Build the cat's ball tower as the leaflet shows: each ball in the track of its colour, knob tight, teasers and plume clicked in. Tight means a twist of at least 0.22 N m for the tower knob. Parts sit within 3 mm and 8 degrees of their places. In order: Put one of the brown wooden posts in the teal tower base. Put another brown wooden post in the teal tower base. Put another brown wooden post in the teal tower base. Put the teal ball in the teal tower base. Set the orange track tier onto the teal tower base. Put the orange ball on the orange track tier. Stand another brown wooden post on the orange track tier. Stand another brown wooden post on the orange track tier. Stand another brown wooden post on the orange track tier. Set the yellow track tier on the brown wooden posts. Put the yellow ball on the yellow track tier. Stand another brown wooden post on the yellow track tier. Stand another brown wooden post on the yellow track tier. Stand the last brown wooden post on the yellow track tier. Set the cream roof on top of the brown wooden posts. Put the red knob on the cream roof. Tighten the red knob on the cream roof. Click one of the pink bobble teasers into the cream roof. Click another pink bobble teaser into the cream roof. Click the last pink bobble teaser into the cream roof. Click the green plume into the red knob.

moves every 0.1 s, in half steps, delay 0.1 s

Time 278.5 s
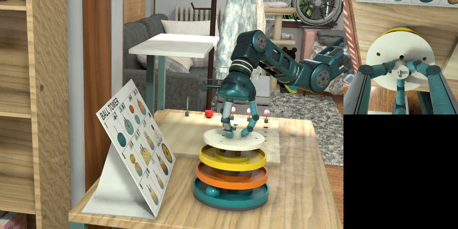C515 R544599570500600499556501583030t500476652i520511652m479512652e605569616

Ri484487491m516486490
Ri484487491m516486490
Ri484487491m516486490
Ri484487491m516486491
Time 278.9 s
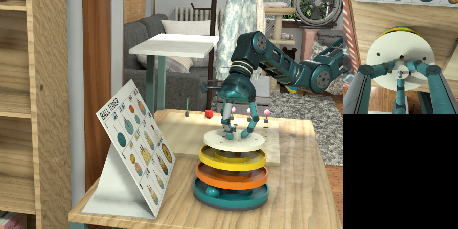C515 R544600570500600499556501583030t500476652i520511652m479512652e606569617

R500500500t500508497i492493496m508493496
Rt500501500i499500500m501500500
Rt500499500i501500500m499500500
Rt500499500i501501500m499501500
Rt500498500i502501500m499501500
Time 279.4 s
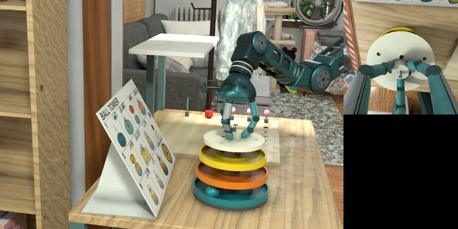C515 R544600570500600499556501583034t500474652i521512652m478513652e606569616

Rm499501500
Rt500498499
Rt500500499m499501499
hold
Rm499500500
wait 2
R500492500t500496500i506503499m497502500
R500484500t500495501i507504500
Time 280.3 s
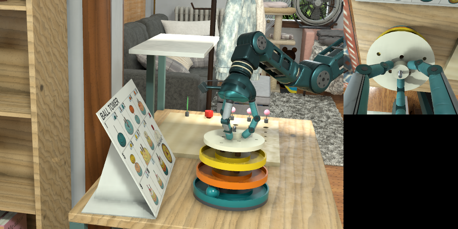C515 R544600570500600499556501583037t500473652i523513652m476514652e606569616

R500470500i505503500m497502500
R499464506500502500500
R495468531500506500500
R490482561498510499500
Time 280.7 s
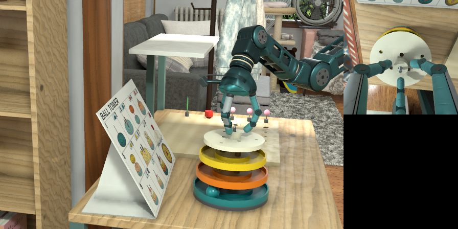C515 R544595570500600499556501583047t500468652i528516652m473516652e605567616

R486498590498512499500
R485506608498514499500
R488514616498516499500
R491518615497516501500
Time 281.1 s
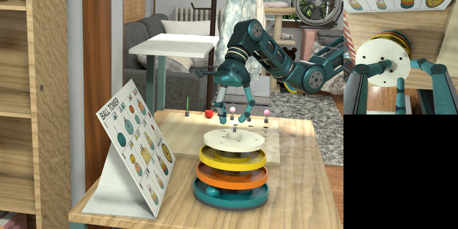C515 R541593587500600497563502578047t500468652i528516652m473516652e603572625

R493524614497516501500
R495526615497516501500
R495528615499516502500
R495528615499516502500
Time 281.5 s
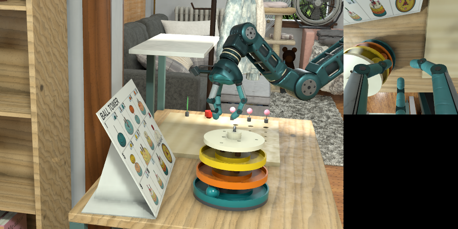C515 R540598610498600495571505570047t500468652i528516652m473516652e604580639

R498528614499518502500
R500528615499518502500t500499500m499501500
R502528615500518504500
R502526615500516504500
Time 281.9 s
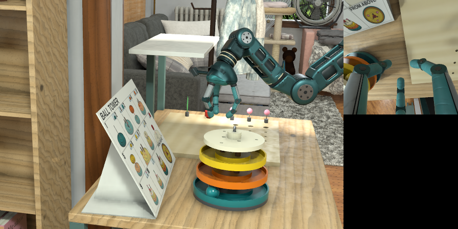C515 R539603634496600494579507561048t500468652i528516652m472516652e608587652

R502524615500518504500
R502524615500518504500
R501524616500518504500
R501524616500518504500
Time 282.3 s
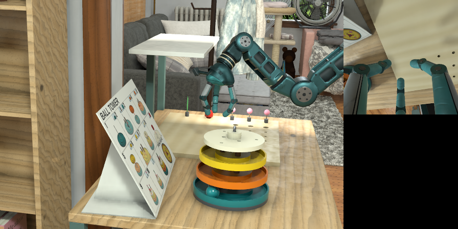C515 R539609658492600494586510550049t500467653i528516652m471516652e612591663

R501522616498520504500
R501522616498520504500
R501518614500518504500
R500518615501518503500
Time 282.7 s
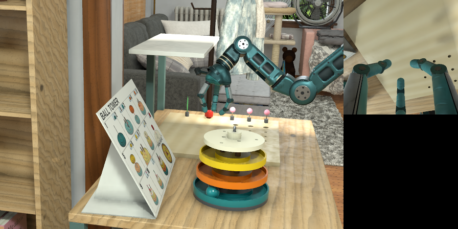C515 R539613682489599494592513538049t500467653i528516652m471516652e616592674

R500516615501520503500
R500516615498520504500
R501518616498520504500
R503518617500520504500
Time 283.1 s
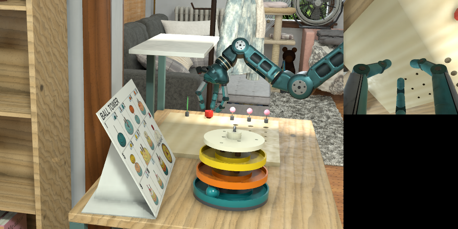C515 R539617706486599495596515525049t500467653i528516652m471516652e617589684

R506520616501520507500
R507520615501522507500
R510522609501522507500
R509526602501522507500
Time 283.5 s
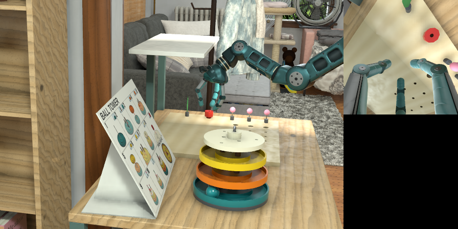C515 R539621730482598496598519511049t500467652i528516652m471516652e618584695

R510528587503520506500
R510526571503518506500
R508522549503512504500
R507518533504510502500
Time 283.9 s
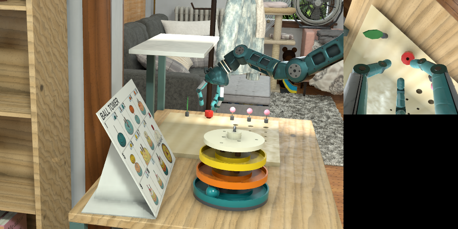C515 R541627749477597500597523497049t500467652i528516652m471516652e620578703

R502510517
hold
hold
hold
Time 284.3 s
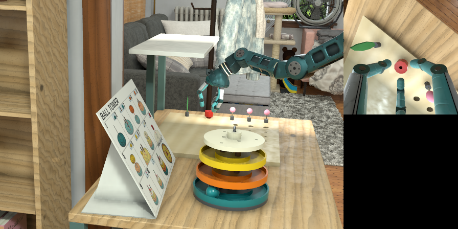C515 R542629753477597502597524493049t500467652i528516652m471516652e620577705

hold
hold
hold
R499500497
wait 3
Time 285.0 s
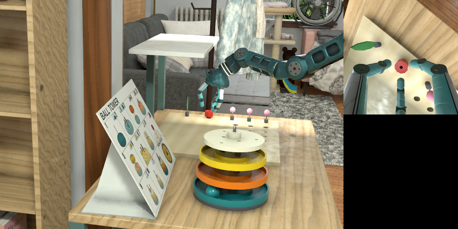C515 R542629753477597502597524493049t500467652i528516652m471516652e620577704

R498512499499500502500
R497524496
R497528496
R498524499t500503500i499499500m502499500
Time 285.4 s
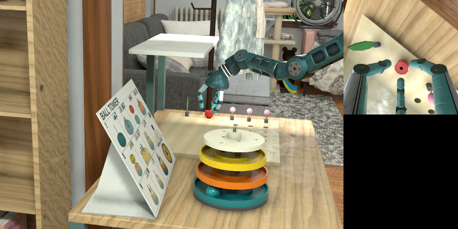C515 R542631753476597502597524493049t500467652i528516652m471516652e620577704

R500518500t500505500i497498500m504498500
R500514500t500505500
Rt500505500i497498500m504498500
Rt500505500i497498500m504498500
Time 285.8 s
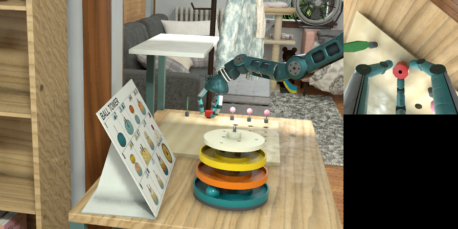C515 R541636753476597502597524493042t500472652i526515652m474515652e620577705

Rt500505500i497498500m504498500
Rt500505500i497498500m504498500
Rt500505500i497498500m504498500
Rt500501500i497498500m501499500
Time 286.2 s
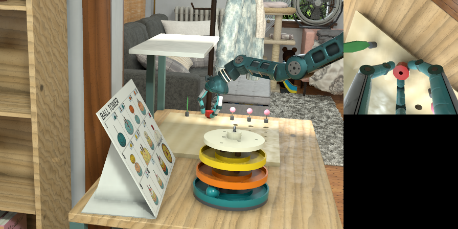C515 R541636753476597502597524493033t500477653i523513652m478513652e620577705

Rt500504498i496498498m504497498
Rt500509495i489494495m512493494
R500498500t500515493i483490491m518490490
R500492500t500515493i482490491m519489490
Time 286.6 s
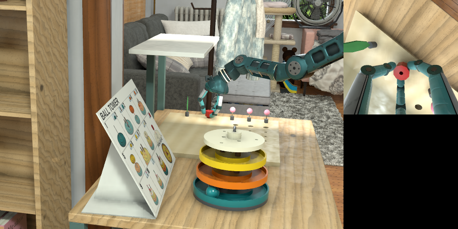C515 R541636753476597502597524493029t500479652i522513652m480512652e620577705

R500482500t500513494m518490491
R500476500t500513494i482490491
R500482500
hold
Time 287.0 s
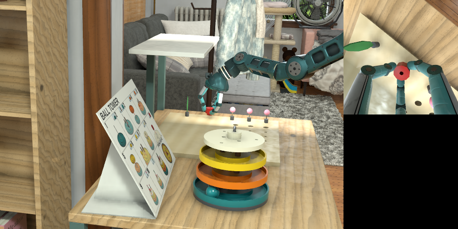C515 R541632753476597502597524493028t500480651i522512652m480511651e620577704

hold
hold
R500488500
R500474496500498500500
R496466473498490499500
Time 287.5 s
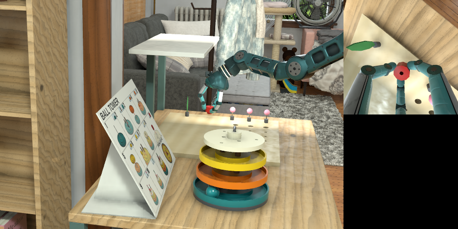C515 R541630753476597502597524493028t500480651i522512652m480511651e620577704

R493466444498480499500
R492466417499472497500
R493466399497468496500
R494468388497468496500
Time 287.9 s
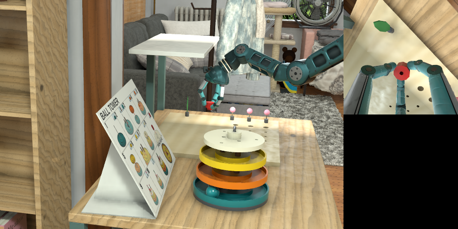C515 R540623740477597498597523507028t500480651i522512652m480511651e620581701

R496470384497468496500
R499474384499466497500
R499476384499466497500i481490491m518491492
R499480384499466497500m518491492
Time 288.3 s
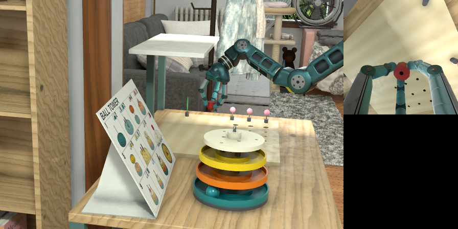C515 R540617716480598492593522530028t500480651i522512652m480511651e619587692

R497478383497466496500m518491491
R500480382497468496500m518491491
R499478384499468497500m518491491
R500478385499466497500m518491491
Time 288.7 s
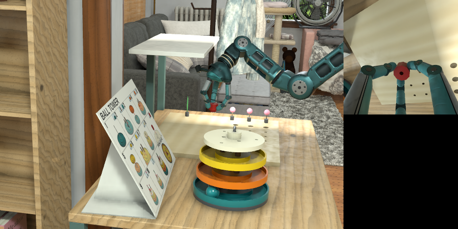C515 R540613692484598488584520550028t500480651i521512652m480511652e617590683

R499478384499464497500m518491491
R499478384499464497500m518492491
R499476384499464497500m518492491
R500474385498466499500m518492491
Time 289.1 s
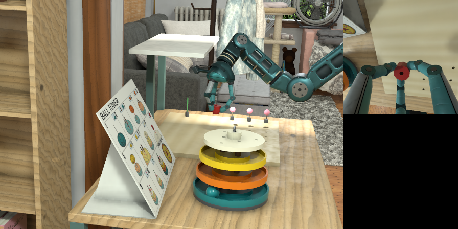C515 R540609668489598485569519570028t500480651i521512652m480511652e613590674

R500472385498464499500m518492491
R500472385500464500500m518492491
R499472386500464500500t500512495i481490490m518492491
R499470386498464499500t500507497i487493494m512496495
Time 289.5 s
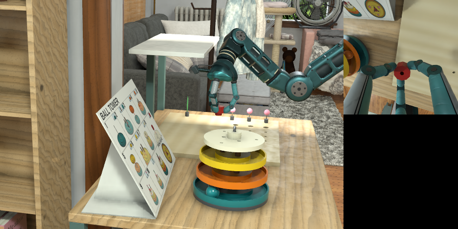C515 R540603644493598483549518585028t500481651i522513652m481511651e608587664

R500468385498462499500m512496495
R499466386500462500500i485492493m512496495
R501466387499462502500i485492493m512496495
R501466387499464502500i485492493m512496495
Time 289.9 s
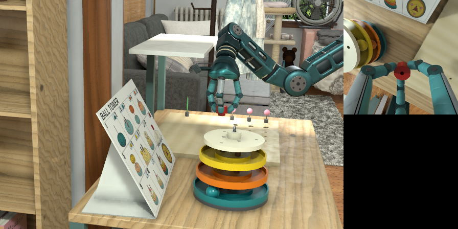C515 R541597621499598482525518595028t500480651i522513652m481511651e602580653

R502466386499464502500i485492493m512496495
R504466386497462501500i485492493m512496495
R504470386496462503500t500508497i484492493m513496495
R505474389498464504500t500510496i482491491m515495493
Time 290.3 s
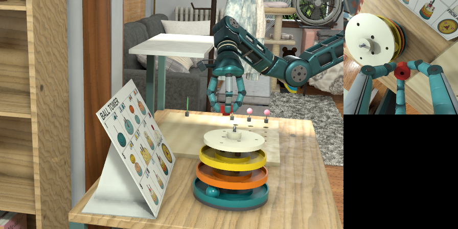C515 R542590597503598481499519598028t500480651i522513652m481511651e597569640

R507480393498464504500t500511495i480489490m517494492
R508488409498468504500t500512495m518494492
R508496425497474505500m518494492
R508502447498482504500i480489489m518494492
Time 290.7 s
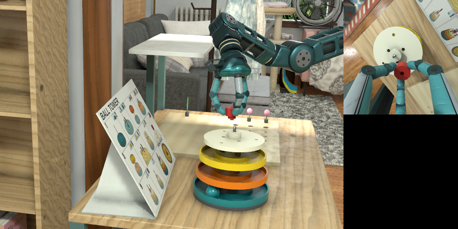C515 R543587576505598482475519595028t500481651i522513652m481511651e594556627

R506506463498486504500t501509496i482491491m515496493
R503504481t500507497i485492493m512497495
R501502494i485492493m512497495
Rm513497495
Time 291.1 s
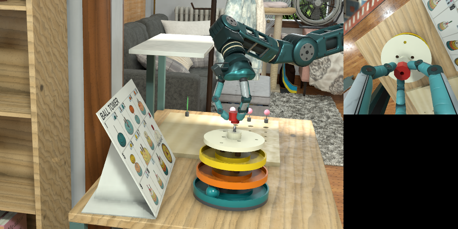C515 R544587569505598481467519592028t500480652i522513652m481511651e594550622

Rm513497495
Ri484492492m513497495
Rt501507497m513497495
Rm513498495
Rm513498495
R501500503m513498495
Rm513498495
Ri484491492m513498495
